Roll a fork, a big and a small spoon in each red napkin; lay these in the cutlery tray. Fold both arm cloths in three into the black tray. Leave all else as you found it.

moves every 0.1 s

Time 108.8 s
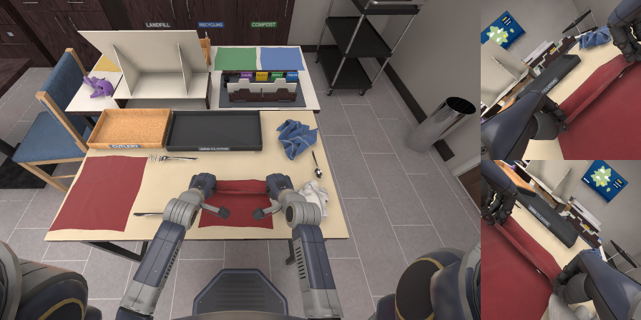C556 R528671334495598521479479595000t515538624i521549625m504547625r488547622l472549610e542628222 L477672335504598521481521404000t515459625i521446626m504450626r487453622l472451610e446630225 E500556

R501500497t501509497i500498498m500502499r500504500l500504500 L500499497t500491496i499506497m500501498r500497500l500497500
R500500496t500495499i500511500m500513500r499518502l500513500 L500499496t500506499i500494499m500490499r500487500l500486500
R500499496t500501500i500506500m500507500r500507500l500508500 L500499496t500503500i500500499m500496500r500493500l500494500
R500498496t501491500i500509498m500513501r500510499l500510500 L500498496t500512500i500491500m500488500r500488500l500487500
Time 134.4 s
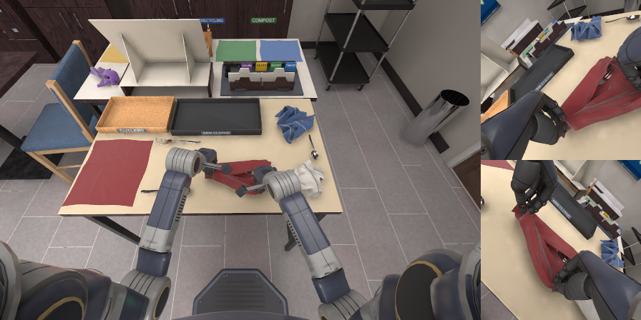C556 R520670337501600495478505597000t515541625i522551626m503551626r487547622l473549609e558634245 L476662348499600495480495402000t515457622i521444625m504446624r487448622l473447609e451634254 E500556

R502491505 L500500500
R503491506 L501500501499500500500
R503491507 L501499501
R503492508499501500500 L500499501
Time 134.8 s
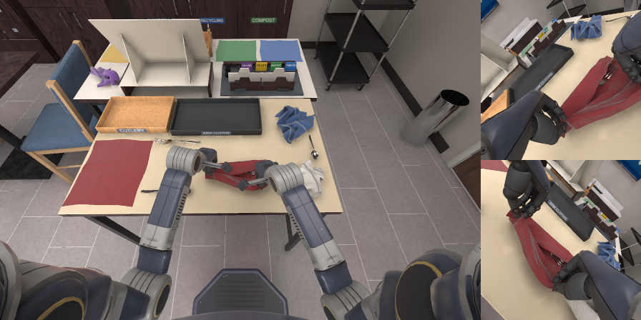C556 R521666339501600495478505597000t515541625i522551626m503551626r487547622l473549609e560634249 L476662348499600494480493402000t515457622i521444625m504446624r487448622l473447609e451633255 E500556

R504492509 L500499501
R504492509 L500499501499500501500
R503492508499499500500 L501498501
R503492508 L501498501499500500500
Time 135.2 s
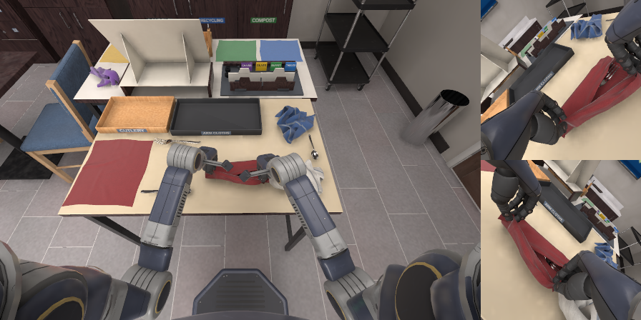C556 R522663343501600493478507597000t515541625i522551626m503551626r487547622l473549609e563633256 L476662349498600493480492402000t515457622i521444625m504446624r487448622l473447609e452633257 E500556

R503492509499500499500 L500499501499500500500
R503493509 L500499503499500500500
R503494509498500500500 L500499504498500500500
R502496509497500500500 L500500506497500501500
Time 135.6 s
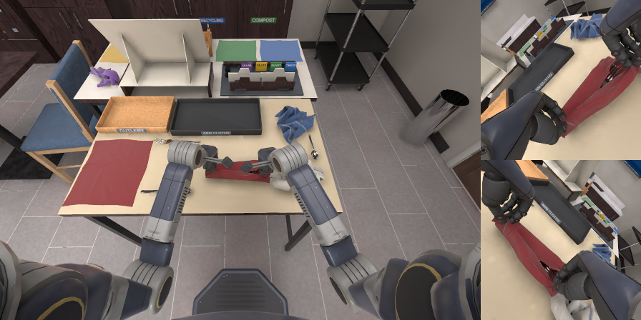C556 R523660347502600492478508597000t515541625i522551626m503551626r487547622l473549609e566632263 L477661350498600491480491402000t515457622i521444625m504446624r487448622l473447609e452633260 E500556

R502497511497500499500 L500500507497500501500
R501498511497500499500 L501500508497500501500
R501498511496500499500 L501500508496500501500
R501499511496500499500 L501500508496500501500
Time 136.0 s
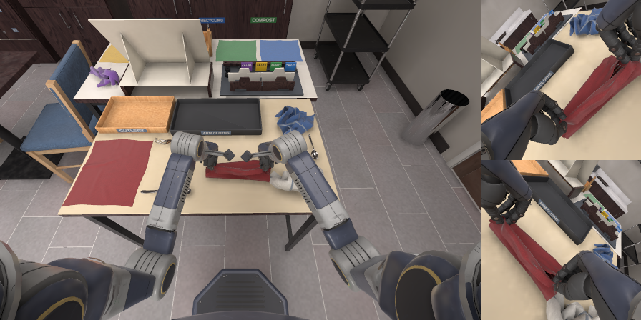C556 R524659352503599486478515596000t515541625i523551626m503551626r487547622l473549609e568629271 L477662354496599485481484403000t515457622i521444625m504446624r487448622l473447609e453631266 E500556

R502498511496500499500 L501500509496500500500
R501498510497500500500 L501500508496500500500
R501498509497500500500 L500499507497500501500
R501499506498500499500 L500499505498500501500
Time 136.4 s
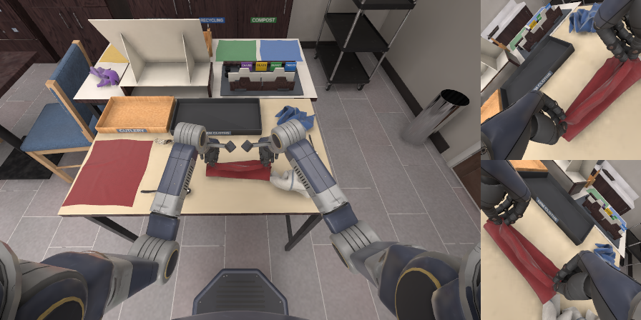C556 R525659357504598480478520595000t515541625i523551626m503551626r487547622l473549609e569626279 L477662358496598479481479404000t515457622i521444625m504446624r487448622l473447609e454629272 E500556

R501499503499500499500 L500500503
R500499501
L500499499
hold
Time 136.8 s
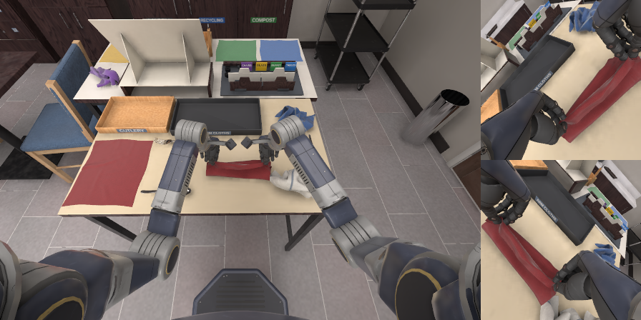C556 R525658358505598479478521595000t515541625i523551626m503551626r487547622l473549609e569625281 L477662359495597478481478404000t515457622i521444625m504446624r487448622l473447609e454629274 E500556

hold
R500500500499500500500 L500500500499500500500
R500501502 L500501501
R500501504498500500500 L500501503498499500500
R500501506498500499500 L500502504
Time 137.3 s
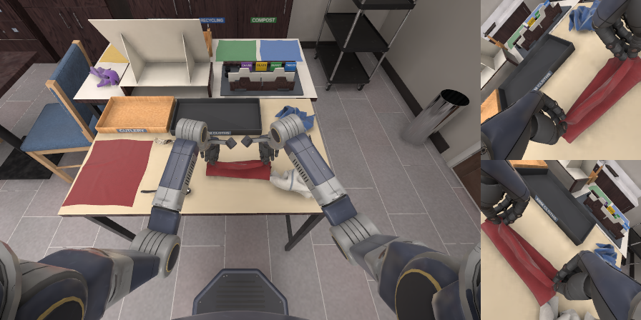C556 R525659359505597477478523595000t515541625i523551626m503551626r487547622l473549609e569624283 L477662360495597476481476405000t515457622i521444625m504446624r487448622l473447609e455628275 E500556

R500503508497500499500 L500502504498500501500
R500503509497500500500 L500503505497500501500
R500503509497500500500 L500503505497500501500
R500503508497500499500e501490514 L500503505497500500500
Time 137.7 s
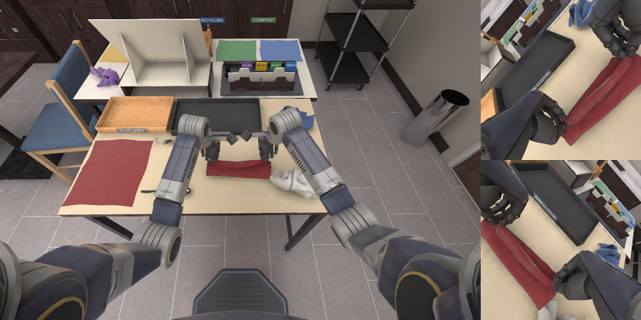C556 R525660363506596473479527594000t515541625i523551626m503551626r487547622l473549609e568621288 L477664362495596473482472406000t515457622i521444625m504446624r487448622l473447609e455626279 E500556

R500503508497500499500 L500503504497500500500
R500503508497500499500 L500502505497500501500
R500503508498500499500 L500503505497500501500
R500503508498501500500 L500503505498500500500
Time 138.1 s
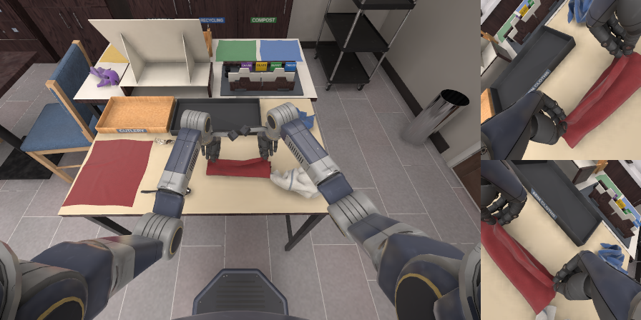C556 R525662367507595468479533592000t515541625i523551626m503551626r487547622l473549609e568617293 L477665364493594467482467407000t515457622i521444625m504446624r487448622l473447609e456624283 E500556

R500503507497500500500 L500503504498500500500
R500504506497500499500 L500503504498500501500
R500505505498500499500 L500504504497500501500
R500506505498500499500 L501504504497500500500
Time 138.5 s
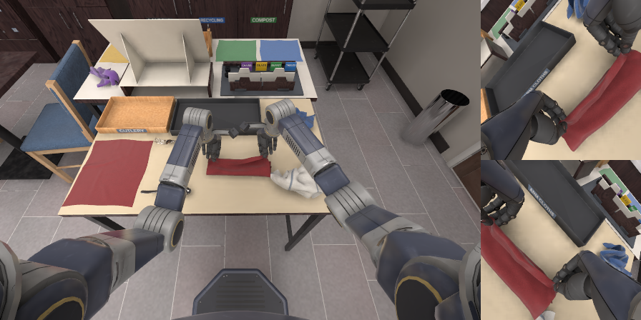C556 R525664370508593464480537591000t515541625i523551626m503551626r487547622l473549609e566614297 L477667366493593464482463409000t515457622i521444625m504446624r487448622l473447609e457622287 E500556

R501507505498500500500 L501504504498500500500
R500506505498500500500 L500504504498500501500
R500506504497500499500 L500504504498500501500
R501506504497500499500 L500504504498500500500
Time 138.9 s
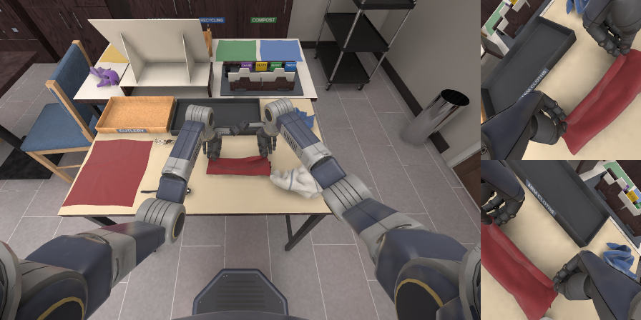C556 R525667372508592461480540589000t515541625i523551626m503551626r487547622l473549609e563611300 L477669368492592461483460410000t515457622i521444625m504446624r487448622l473447609e457619290 E500556

R500506504498500500500 L500504503497500500500
R500505504498500500500 L500504503
R500503502 L500502502499500501500i500507498
R500502501 L500501501
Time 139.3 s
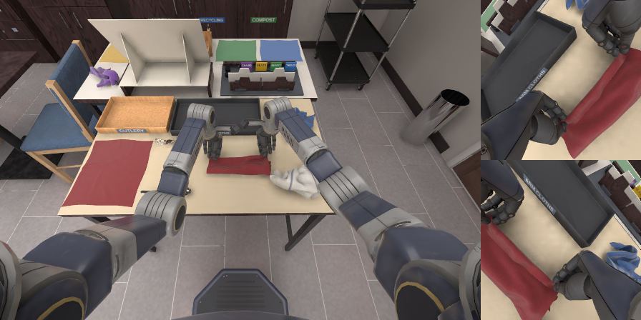C556 R526670374509590457480544588000t515541625i523551626m503551626r487547622l473549609e561609303 L477671370492590457483456412000t515457622i521444625m504446624r487448622l473447609e458617293 E500556

hold
Lm500502499
R500499498500500499500
hold
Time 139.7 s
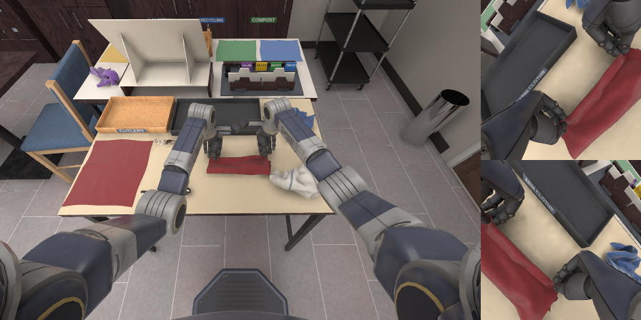C556 R526670375509590457480544588000t515541625i523551626m503551626r487547622l473549609e561609303 L477671370491590457483456412000t516457622i521445625m504446624r487448622l473447609e458617294 E500556

hold
L500499499499500500500
R500499500
R500500500 L500500499
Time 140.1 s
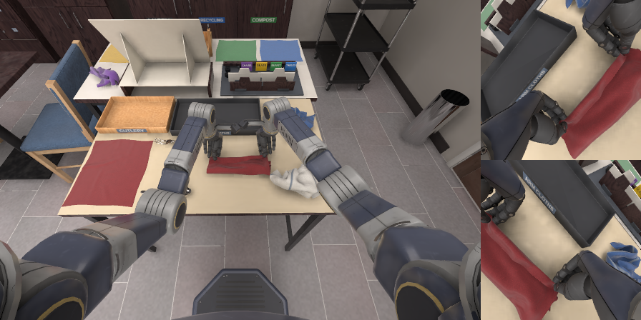C556 R526670375510590457480544588000t515541625i523551626m503551626r487547622l473549609e561608304 L478671370491589456483455412000t516457622i521445625m504446624r487448622l473447609e458616294 E500556

R500501501 L500500500501500499500
R500501502501500501500 L500500501
R500501502 L499501501501500500500
R501502502501500500500 L500501502501500500500
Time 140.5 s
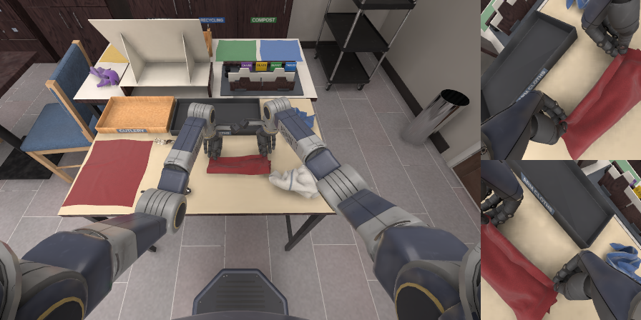C556 R526671376509590458480543588000t515541625i523551626m503551626r487547622l473549609e560608304 L478672371492590457483456412000t516457622i521445625m504446624r487448622l473447609e458616294 E500556

R500502503501500500500 L500500502
R500501503501500500500 L500500502501501499500
R500501502501500500500 L499500501
R500501503 L499500501501500500500
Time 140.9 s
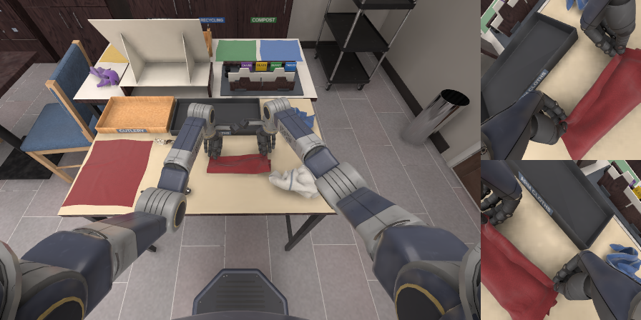C556 R526672378509591459480542589000t515541625i523551626m503551626r487547622l473549609e560607305 L477672372492590458481457411000t516457622i521445625m504446624r487448622l473447609e458616295 E500556

R500501502501500501500 L500500501
R500501501 L500500501501500500500
R501501500501500500500
hold
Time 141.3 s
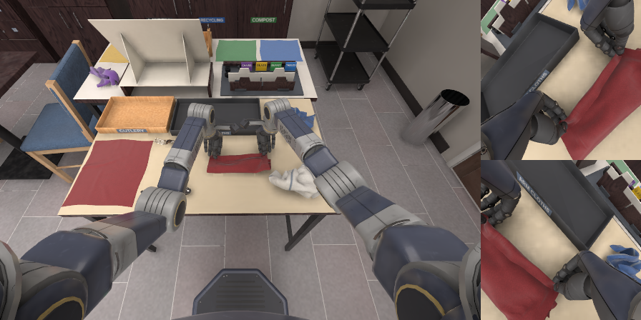C556 R526673379508591460480541589000t515541625i523551626m503551626r487547622l473549609e559607305 L477673373492591459482458411000t516457622i521445625m504446624r487448622l473447609e458616295 E500556

hold
hold
hold
hold
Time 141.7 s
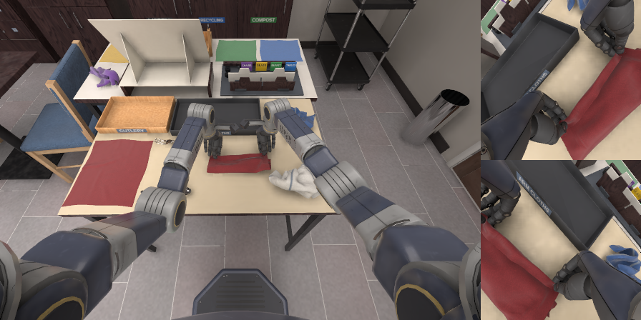C556 R526673379509591460480541589000t515541625i523551626m503551626r487547622l473549609e559607305 L477673373492591459482458411000t516457622i521445625m504446624r487448622l473447609e458616295 E500556

R500498500t502517494i498490496m501495497 L500499500i499506498m500501500
R500497501t501511496i498494498m501497498r500502500l499503500 L500497501t500498499i499502499m500498500r500497500l500496501
R500496501t501496499i499509501m501508500r500511500l499511501 L500496502t500510502i500493500m500491501r500492499l499491501
R500496501t500498499i499503499m500503499r500507500l500505500 L500496502i500495500m500494501r500492500l500494500
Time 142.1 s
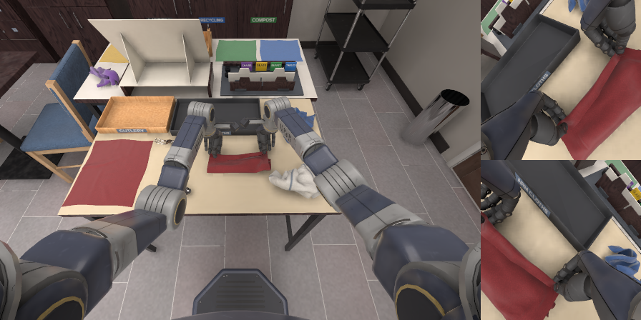C556 R526672380509591460480541589000t515541625i522553626m504552625r487551622l472553610e559606306 L477672374492591459482458411001t515459623i521444625m504443624r487445621l472443610e458615296 E500556

R500494502t501489499i499510498m500511499r501508499l500509500 L500495502t500515502i500489501m500490501r501491500l499489500
R500494502t500486500i499513499m500512500r501509499l500510500 L500494501r500490500l500490500
Ri500511500r500509500l500509500 Li500495500
R500498499r499509501l501508500 L500498500
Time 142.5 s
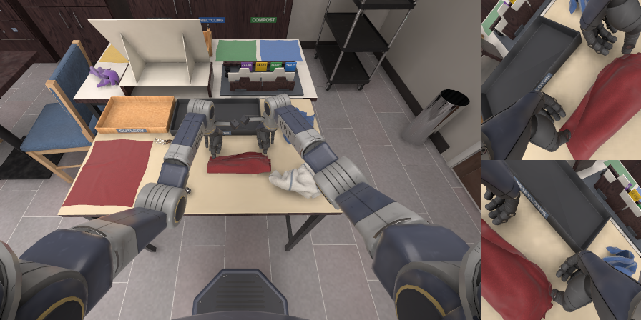C556 R526670381509591460480541589023t515528624i521566625m504566625r488563621l472565610e558605307 L477670375492591459482458411025t515473625i521433626m504433625r488433621l472431610e458614297 E500556

hold
Rr500503500
hold
R500498498 L500498498501500500500i500499500m500499500
R500497498501500500500 L500497498502500500500
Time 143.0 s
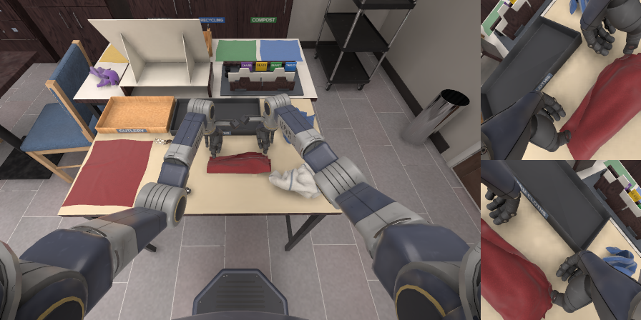C556 R526670381509591460480541589027t515526624i521568625m504567625r488568622l473569610e558605307 L478670375492591460482459411026t515474625i521433625m504433625r487432621l472430610e458614297 E500556

R501494498503500500500 L499495499503500499500t500502500i500498500m500498500r500498500l500498500
R501491499505500501500 L499491499505500499500i500498500m500498500
R502488498506500502500 L498488499506500499500t500504500i500496500m500496500r500496500l500496500
R503487498507500501500 L498486499507500499500i500497500
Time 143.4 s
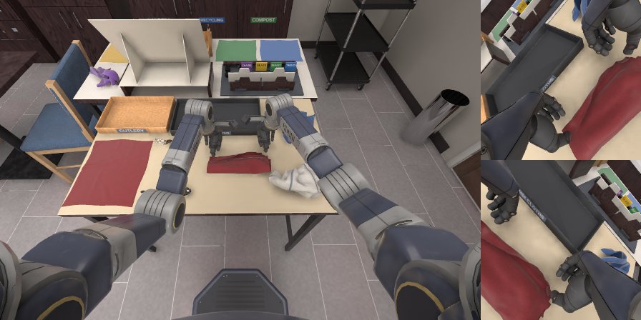C556 R526667381507594466479535591027t515526624i521568625m504567625r488568622l473569610e562608304 L477667375493594466481465408031t515476625i521430625m504430625r487430621l472428610e457617294 E500556

R506486498507499501500 L497486497508499499500t500506500i500495500m500495500r500495500l500494500
R510485497507498502500 L494486494508499498500i500496500m500496500r500496500
R515486496508497503500 L491487492508499498500t500505500i500495500m500495500r500495500l501495500
R520487496509495503500 L488487489509498499500t500506500i500494500m500494500r500494500l501494500
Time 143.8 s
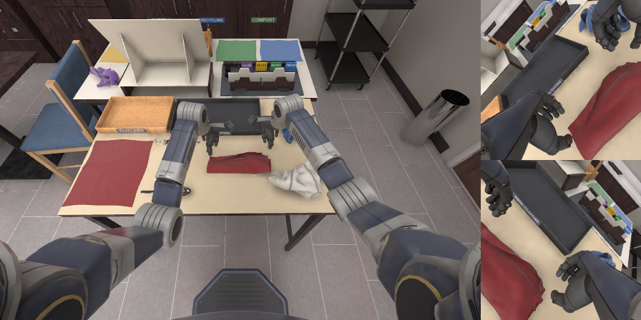C556 R530661381505597477476523594027t515526624i521568625m504567625r488568622l473569610e568613298 L475661374496597478482477404043t515482625i521424625m504424626r487424621l472422610e455622287 E500556

R523487496509494503500 L486487487509497499500
R525486496509494503500e518509483 L485487486509497498500t500508500i500493500m500493500r500492500l500493500
R524487496509495503500e517508483 L485487487509498498500t500505500i500496500m500496500r500496500l500496499
R523488497509495502500 L486488488509498499500t500508500i500492500m500492500r500492500l500496499
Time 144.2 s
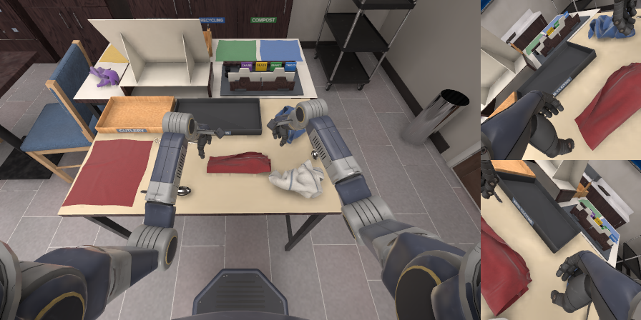C556 R541655381502600492467509594027t515526624i521568625m504567625r488568622l473569610e575618289 L469656370499600492485492401058t515490625i521417625m504417626r487416621l473413610e453628276 E500556

R519490497507495502500 L488490489507498499500t500504500i500496500m500496500r500496500l500496499
R514492498505496502500 L492493492505499499500t500506500i500494500m500494500r500494500
R508495498503498501500 L495496495503500499500
R503498499 L498498498l500498499
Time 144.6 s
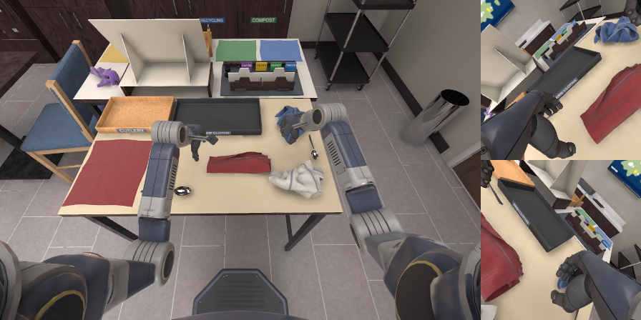C556 R547652380500600500462500592027t515526624i521568625m504567625r488568622l473569610e578620284 L465652367500600500487500401071t515496625i521410625m504410626r487409621l473409609e452630270 E500556

hold
hold
Ll500501500
Ri500501500 Ll500502501
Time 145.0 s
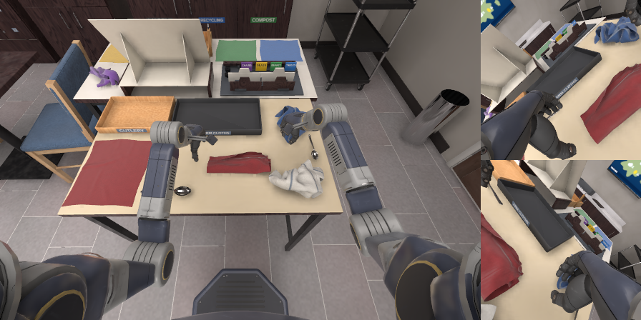C556 R547652380500600500462500592027t515526624i521568625m504567625r488568622l473569610e578620284 L465652367500600500487500401073t515497625i521409625m504409626r487409621l472408608e452630269 E500556

Rt500494501i499509502m500493495r500497499
Rt499481502i497522502m501482481r501483488l502491497
Rt500469500i495528500m502479465r502473470l506475483 Ll500498499
Rt500470497i495527496m502487462r502479457l506471464
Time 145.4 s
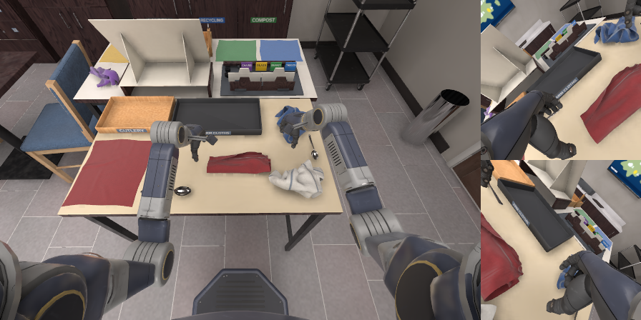C556 R547652380500600500462500592053t515501626i517594627m505546596r489544599l478549598e578620284 L465652367500600500487500401073t515497625i521409625m504409626r487409621l472409608e452630270 E500556

Rt501480497m501496472r501490463l502483459
Rr501498480l501495473 Ll500501501
Rm500499494r500500494 Ll501502501
Rr500501495l501500495 Ll500501500
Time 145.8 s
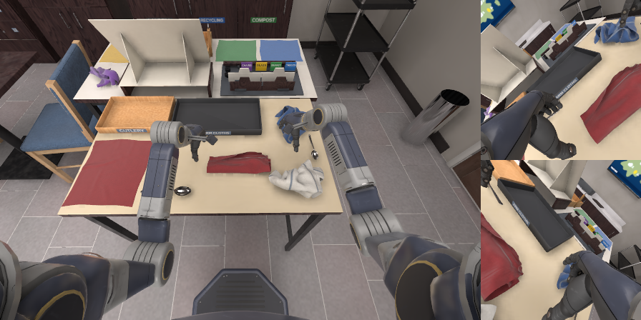C556 R547652380500600500462500592072t515487623i515605623m506544575r490539570l479538563e578620284 L465652367500600500487500401073t515497625i521409625m504409626r487409621l473409609e452630270 E500556

Rl500501496 Ll500499500
Rt500502501i500498501
R502500499500498500500i500499501
R505500499500495500500t500505502i500496502
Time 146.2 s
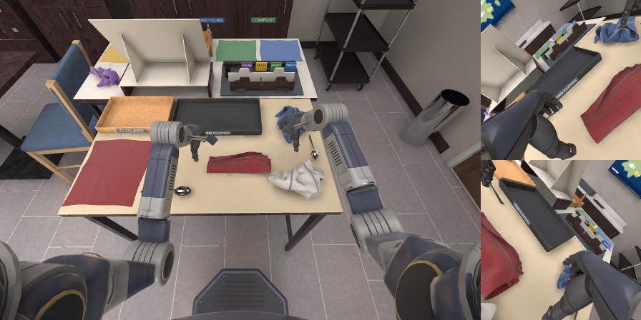C556 R548652380500600500460500591070t515489623i515605624m506544575r490540567l479539560e578620284 L465652367500600500487500401073t515497625i521409625m504409626r487409621l472408608e452630270 E500556

R509501500500491500500
R513502501500487500500i500493501
R515503501500485500500t500505500
R516504501500484500500i500495500
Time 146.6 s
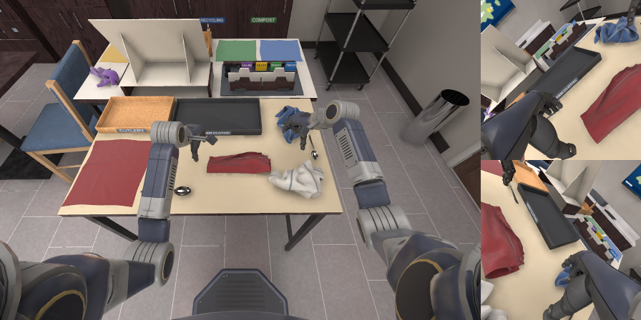C556 R553654381500600500443500582060t515495625i515597625m506544575r490540566l479539560e581618286 L465652367500600500487500401073t515497625i521409625m504409626r487409621l472408608e452630270 E500556

R516504501500483500500t500504500i500496500
R516503501500483500500t500507500i500495500
R516503501500483500500t500505500i500495499
R516503501501483500500t500505499i500493494
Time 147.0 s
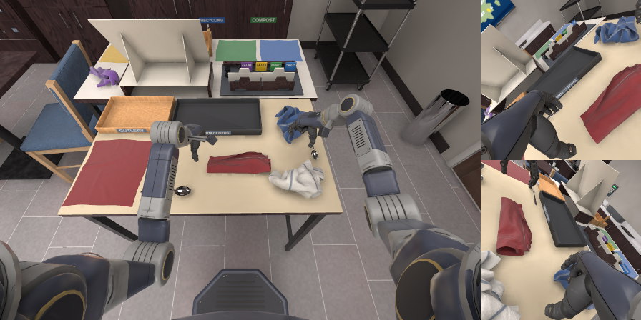C556 R561656382500600500424500565050t516502625i515590625m506544575r490540566l479539560e585613291 L465652367500600500487500401073t515497625i521409625m504409626r487409621l472408608e452630270 E500556

R516503501501483500500t500507494i500494492
R516503501500484500500t500506492i500493487
R516503501500484500500t500509485i500497492
R516504501500483500500t500510487i500496493
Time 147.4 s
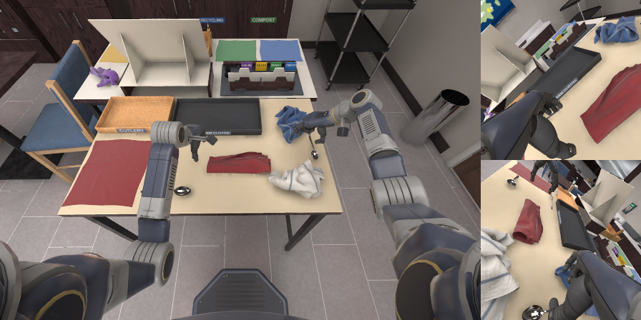C556 R568658383500600500410500544035t516513612i515581612m506544575r490540566l479539560e586605298 L465652367500600500487500401073t515497625i521409625m504409626r487409621l472408608e452630269 E500556

R514504501500484499500t500505492i501496495
R512504500500487499500t500504496i501495496
R509505500500490500500t501504499i501496499
R506504499501492500500t501505499i501495500
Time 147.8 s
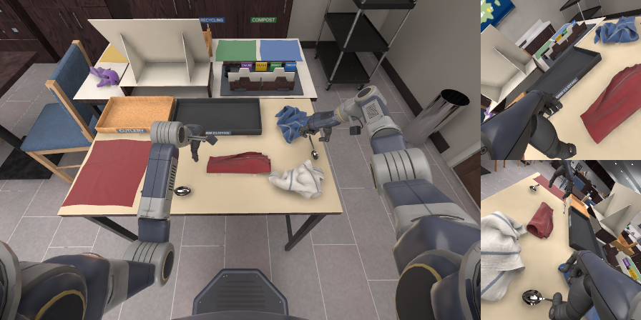C556 R573660384500600500404500526025t516519607i517575608m506544575r490540566l479539560e584594307 L465652367500600500487500401073t515497625i521409625m504409626r487409621l472408608e452630269 E500556

R503502498501494500500t500501500i500499500
R501501497t500502499i500497499m500500498r500500498l500500499
Rt500499500i500499500m500500499r500500499
R499499497500500499500t500501500i500496499m500500499r500500499
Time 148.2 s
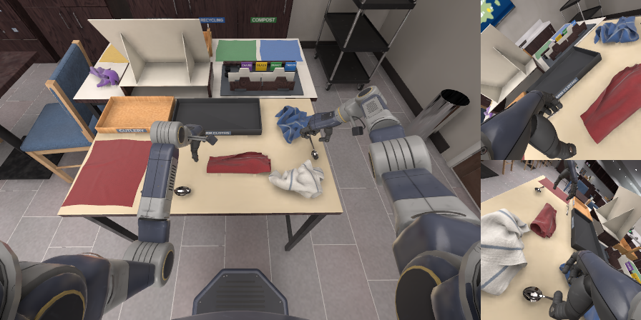C556 R574661384500600500403499523022t517521606i517572607m506544573r490540565l478539559e582589311 L465652367500600500487500401073t515497625i521409625m504409626r487409621l472408608e452630269 E500556

Ri500499500m500500501r500500501
Rt500502500i500497500
Rt500501500i500501501l501500501 L499499499
R499499497
R499499496 L499499498
